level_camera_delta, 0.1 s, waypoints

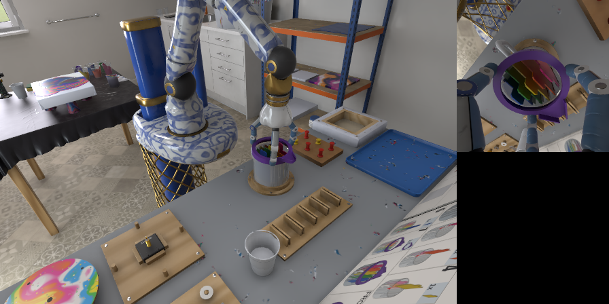R 99 443 655, -4 100 5, 80 7 -59, 112, tips 0 -67 148, 55 30 147, -55 30 147. Camera 570, -4 56 82, 100 7 0

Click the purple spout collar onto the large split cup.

R498507501496500497486t500531500i458478493m541477493
